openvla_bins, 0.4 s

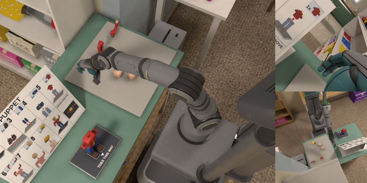R -207 -73 1162, -4 45 89, -87 -45 19, 52, tips 12 7 104, 18 72 105, 3 71 105. Base. Camera 1198, 3 -45 -89

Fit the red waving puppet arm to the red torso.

142 62 183 141 133 123 164 128 128 128 128 128 128 128 128 128 128 128 128
